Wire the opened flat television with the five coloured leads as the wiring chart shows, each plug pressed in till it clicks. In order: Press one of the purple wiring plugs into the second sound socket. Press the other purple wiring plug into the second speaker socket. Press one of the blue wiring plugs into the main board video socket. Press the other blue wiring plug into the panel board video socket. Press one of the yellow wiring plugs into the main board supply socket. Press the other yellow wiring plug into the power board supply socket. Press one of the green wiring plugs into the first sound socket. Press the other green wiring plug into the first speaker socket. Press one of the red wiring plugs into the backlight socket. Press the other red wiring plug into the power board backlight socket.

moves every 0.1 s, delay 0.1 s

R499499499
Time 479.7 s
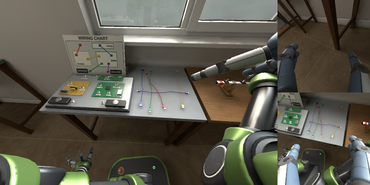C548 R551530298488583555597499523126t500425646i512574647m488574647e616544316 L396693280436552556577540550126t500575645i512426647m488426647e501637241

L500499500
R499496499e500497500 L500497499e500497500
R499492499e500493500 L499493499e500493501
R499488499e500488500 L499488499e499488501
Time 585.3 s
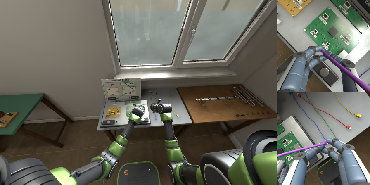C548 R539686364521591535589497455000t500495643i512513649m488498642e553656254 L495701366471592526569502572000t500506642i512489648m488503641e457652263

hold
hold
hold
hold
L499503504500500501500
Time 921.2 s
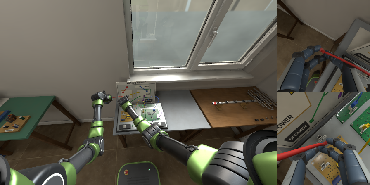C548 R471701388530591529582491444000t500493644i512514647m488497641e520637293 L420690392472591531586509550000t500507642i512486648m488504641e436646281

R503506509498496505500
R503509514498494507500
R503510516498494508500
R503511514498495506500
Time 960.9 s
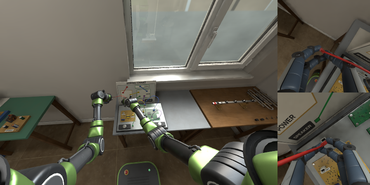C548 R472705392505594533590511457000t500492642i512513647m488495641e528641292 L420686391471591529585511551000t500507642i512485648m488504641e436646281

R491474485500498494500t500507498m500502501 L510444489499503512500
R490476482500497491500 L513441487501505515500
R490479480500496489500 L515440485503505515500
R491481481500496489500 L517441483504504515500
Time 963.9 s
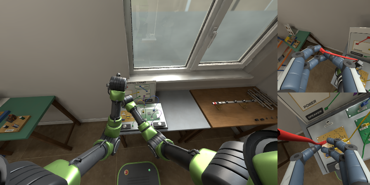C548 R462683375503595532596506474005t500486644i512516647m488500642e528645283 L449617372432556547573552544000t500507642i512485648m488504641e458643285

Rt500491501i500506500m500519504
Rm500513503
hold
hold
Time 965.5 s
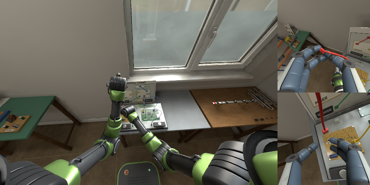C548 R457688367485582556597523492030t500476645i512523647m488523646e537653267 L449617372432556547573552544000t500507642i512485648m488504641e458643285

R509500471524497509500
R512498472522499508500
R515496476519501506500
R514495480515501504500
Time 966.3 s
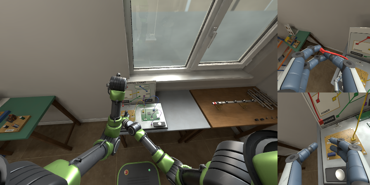C548 R462687356476557578594534503030t500476645i512523647m488523646e551656250 L449617372432556547573552544000t500507642i512485648m488504641e458643285

hold
hold
hold
hold
hold
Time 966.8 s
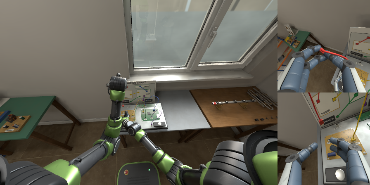C548 R462687356476557579594534503030t500476645i512523647m488523646e552656250 L449617372432556547573552544000t500507642i512485648m488504641e458643285

R499500499
hold
hold
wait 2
R500499504496500500500
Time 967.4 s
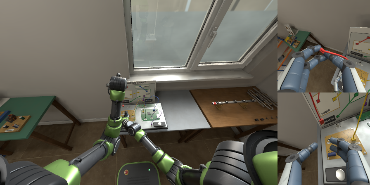C548 R462687356476557579594534503030t500476645i512523647m488523646e552656250 L449617372432556547573552544000t500507642i512485648m488504641e458643285

R500499509491500500500
R500497517485499500500
R501494524481499499500
R501488529478498499500
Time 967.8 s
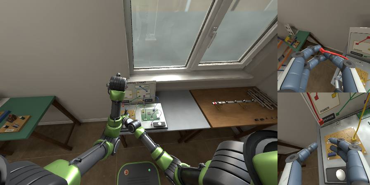C548 R462687360476566571594534500030t500476645i512523647m488523646e548656254 L449617372432556547573552544000t500507642i512485648m488504641e458643285

R501483532477498498500
R501481532476498496500
R501483530477498494500
R501489524479498494500
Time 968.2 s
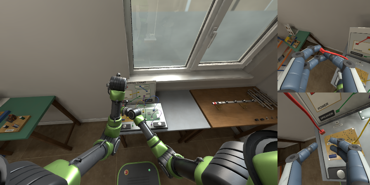C548 R462683369477582552595530494030t500476645i512523647m488523646e540653268 L449617372432556547573552544000t500507642i512485648m488504641e458643285

R500497518482498494500
R500502512486498494500
R499503508490498495500
R500502504494499497500
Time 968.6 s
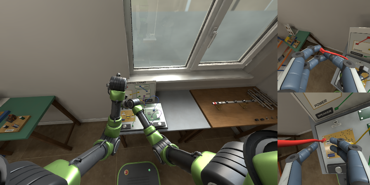C548 R462682374481591537597524491030t500476645i512523647m488523646e535650277 L449617372432556547573552544000t500507642i512485648m488504641e458643285

hold
hold
hold
R499500500500499499500t500504500i500496500m500496500
R499500501500498499500i500495500m500495500
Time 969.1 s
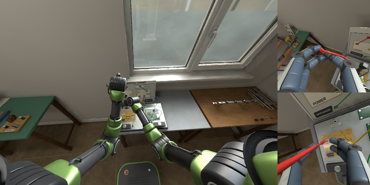C548 R462683375483593534597522491030t500476645i512523647m488523646e534648281 L449617372432556547573552544000t500507642i512485648m488504641e458643285

R499500502t500503499i500497499m500498499
Rt500512496i500491497m500491497
Rt500503499i500497499m500498499
Rt500508498i500494499m500494499
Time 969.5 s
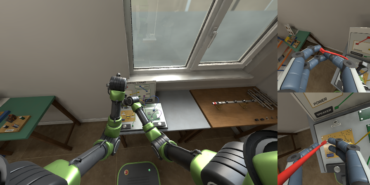C548 R462683375483593533598521492019t500482644i512518645m488518645e533647282 L449617372432556547573552544000t500507642i512485648m488504641e458643285

Rt500495502i500503502m500503502
Rt500495502
hold
hold
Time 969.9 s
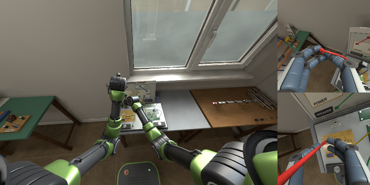C548 R462683375483593533598521493018t500482645i512517646m488518646e533647282 L449617372432556547573552544000t500507642i512485648m488504641e458643285

hold
hold
hold
R500500498502497500500t500504500i500495500m500495500
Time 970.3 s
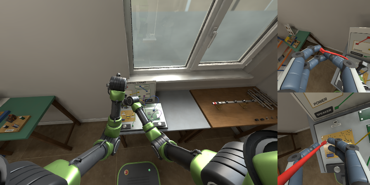C548 R462683375483593533598521493020t500481645i512518647m488518647e533647282 L449617372432556547573552544000t500507642i512485648m488504641e458643285

R501500498502494500500
R501500498502494500500t500504500i500495500m500495500
Rt500504500i500495500m500495500
Rt500504500i500495500m500495500
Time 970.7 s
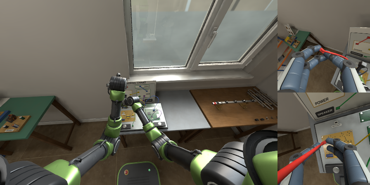C548 R462683375482592534598521497012t500484645i512514647m488514647e533647282 L449617372432556547573552544000t500507642i512485648m488504641e458643285

Rt500502500i500497500m500495500
Rt500499500i500500499m500495500
Rm500495500
Rt500507497i500493497m500496498
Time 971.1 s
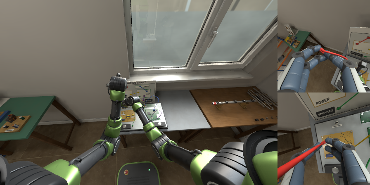C548 R462683375481592534598521499008t500485646i512512647m488508647e534647282 L449617372432556547573552544000t500507642i512485648m488504641e458643285

Rt500519491i500484494m500488494
Rt500528484i500476489m500482489
R501499499t500528483i500472486m500482489
Rt500524486i500470484m500487492
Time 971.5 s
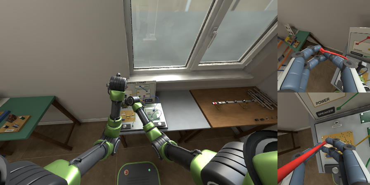C548 R462683375481592534598521498000t500492643i512513647m488499642e534647282 L449617372432556547573552544000t500507642i512485648m488504641e458643285

Rt500522488i500468483
Rt500521488
hold
hold
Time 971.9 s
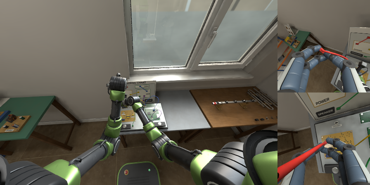C548 R462683375481592534598521498000t500493642i512514648m488497641e534648282 L449617372432556547573552544000t500507642i512485648m488504641e458643285

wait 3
R500501500500502497500 L498501499500500499500
R500503500500505493500 L494503500499499497500
R500504501500509488500 L489506501499498496500
R500504502500513485500t500521489i500467482 L484510503498497494500
R500502504502516484500 L480515505497497493500
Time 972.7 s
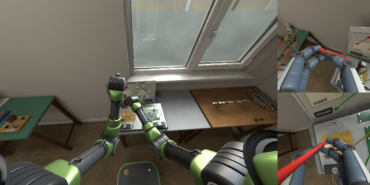C548 R462684375488593535599515495000t500493642i512514648m488497641e532647282 L447618372432557546574551545000t500507642i512485648m488504641e457643285

R500500505503518484500 L478521507496497491500
R502500507504519486500 L473528509495497489500
R504501508504519489500 L469535511494497487500
R507504509503516493500 L466542514494498485500
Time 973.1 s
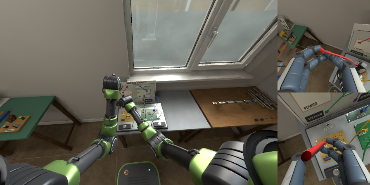C548 R463685378512592537597497474000t500492643i512513648m488497641e525644284 L440625374437566541577545545000t500507642i512485648m488504641e451644286

R509507510502513496500 L465547517495498483500
R511510510501510498500 L467551518496498482500
R512511511501509500500 L469553518498498481500
R512512511500508500500t500521489i500467481 L473555517499497481500
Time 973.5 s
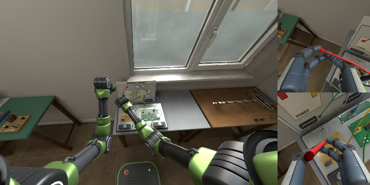C548 R466688381522591536592493461000t500492643i512513648m488497641e524643286 L429640380449579535583534545000t500507642i512485648m488504641e443645284

R511513510500507501500 L478557517499496482500
R510514510500506500500 L484559516499496484500
R509515509501506500500 L489560516499496486500
R508516508501505500500 L492562515500497489500
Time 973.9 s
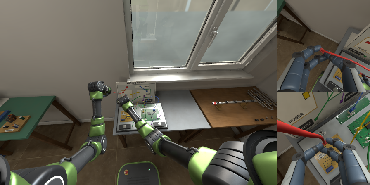C548 R469692384524591534589494454000t500492643i512513648m488497641e524642287 L423656385462587532586520547000t500507642i512485648m488504641e439645283

R507517507501505500500 L494562514500498491500
R506517506500504500500 L495560511501499494500
R504516505500503500500 L495555508501499496500
R503513503500502500500 L496546505
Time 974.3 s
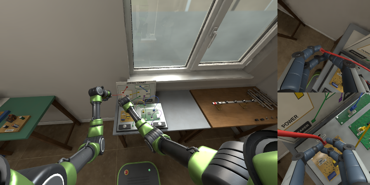C548 R471697387526591533586494450000t500492643i512513648m488497641e523641289 L421676390471591530586511550000t500507642i512485648m488504641e437646281

R503510502t500520490i500466480 L497536503
L499523501
R502503500 L500512500
hold
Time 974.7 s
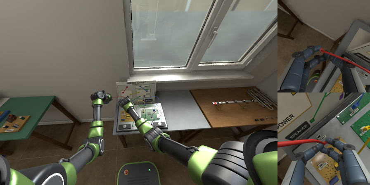C548 R472701388527591533585494448000t500491643i512513647m488496641e523640290 L419689391472591531586509550000t500507642i512485648m488504641e436646280

hold
hold
hold
R501502504500499504500
R501505509499498507500
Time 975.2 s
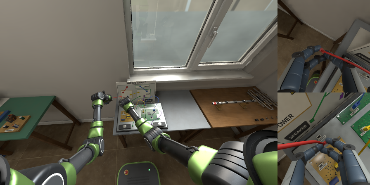C548 R472701388527591533585494448000t500491643i512513647m488496641e523640291 L419690391472591531586509550000t500507642i512485648m488504641e436646280

R502508515499497509500
R502510516498496510500
R501510514
R501510510
